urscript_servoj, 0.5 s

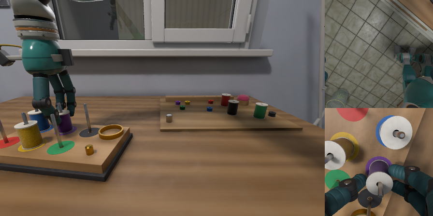R joints 116 41 -85 85 95 -81 91, 541 -30 73, 2 -1 -100, 93 -38 2, 27, tips 0 -23 145, 12 20 146, -12 21 147. L joints 29 143 21 77 -40 115 -74, 369 379 480, 0 0 -100, 0 -100 0, 126, tips 0 75 145, 12 -74 147, -12 -74 147. Torso joints 387. Base. Head -34 20. Camera 173 -52 192, 78 -53 -34, -56 -83 0
servoj([2.0202, 0.7117, -1.4869, 1.4854, 1.6546, -1.4076, 1.5897]) # right
rq_move(201) # right
set_thumb([0.000, -0.023, 0.145]) # right
set_index([0.012, 0.020, 0.146]) # right
set_middle([-0.012, 0.021, 0.147]) # right
servoj([0.5071, 2.4894, 0.3585, 1.3422, -0.6927, 2.0072, -1.2912]) # left
rq_move(0) # left
set_thumb([0.000, 0.075, 0.145]) # left
set_index([0.012, -0.074, 0.147]) # left
set_middle([-0.012, -0.074, 0.147]) # left
set_torso([0.387])
set_base([0.000, 0.000, 0.0000])
set_head([-0.5926, 0.3469])

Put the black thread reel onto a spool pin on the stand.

servoj([2.0290, 0.7254, -1.4786, 1.4955, 1.6629, -1.4203, 1.5882]) # right
rq_move(177) # right
set_thumb([0.000, -0.028, 0.145]) # right
set_index([0.012, 0.027, 0.146]) # right
set_middle([-0.012, 0.028, 0.147]) # right
set_base([0.000, 0.000, -0.0002])
set_head([-0.5915, 0.3466])
